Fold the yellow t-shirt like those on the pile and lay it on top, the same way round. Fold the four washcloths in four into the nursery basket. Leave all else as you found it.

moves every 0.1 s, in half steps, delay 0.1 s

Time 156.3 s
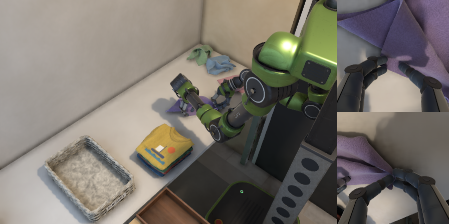C546 R572802554474597499597526503000t500493642i512508644m488507644e670748500 L533804546499600499584502554021t500519646i512482647m488482647e562744462

hold
L501504498t500499500i500501500
L503504500t500497500i500503500m500503500
Lt500493498i500505499m500505499
L504504501t500487495i500510497m500510497
L504504501t500480491i500515494m500515494
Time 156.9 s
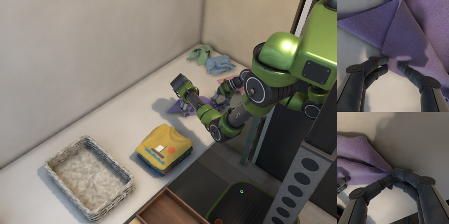C546 R572802554474597499597526503000t500493642i512508644m488507644e670748500 L534804546499600499584502554014t500516645i512484646m488485646e562744462

Lt500481491i500515494m500515494
L504502501t500488494
L503500502t500489495i500509497m500511496
L505500503t500488495
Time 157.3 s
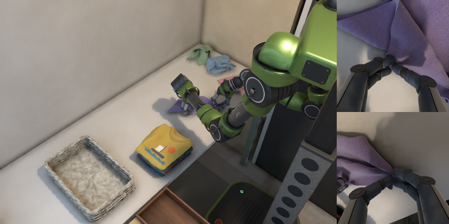C546 R572802554474597499597526503000t500493642i512508644m488507644e670748500 L534805546499600499584502554000t500506641i512494643m488491644e563744462

Lt500485492i500511495m500514494
L506502502t500483490i500513494m500516493
Lt500481489i500515493m500518492
L504502501t500480488i500515493m500520491
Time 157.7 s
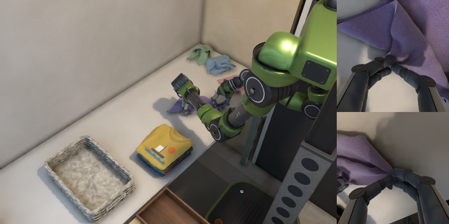C546 R572802554474597499597526503000t500493642i512508644m488507644e670748500 L535805547499600499584502554000t500505641i512495643m488491644e563744463

L504502501t500480487i500515492m500520490
Lt500480488i500516492m500520490
Li500515492m500517491
hold
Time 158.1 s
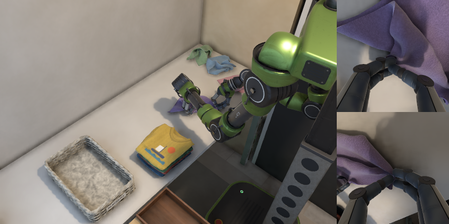C546 R572802554474597499597526503000t500493642i512508644m488507644e670748500 L535805547499600499584502554000t500500639i512497643m488495644e563744463

hold
Lm500517491
hold
Li500515492
Lt500485491
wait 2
R500496500 L500496500m500516492
R499492502 L500490500500498500500t500485490
